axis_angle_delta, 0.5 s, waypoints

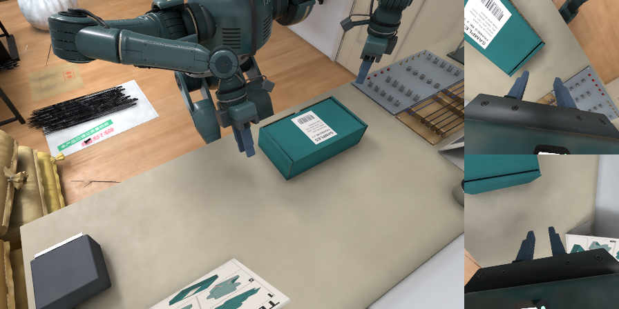R 473 -220 145, 47 0 -88, 88 0 47, 28. L 430 190 181, 0 0 -100, -57 82 0, 51. Base. Camera 819 -449 666, -53 29 -80, 50 87 -1

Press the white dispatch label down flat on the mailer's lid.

done
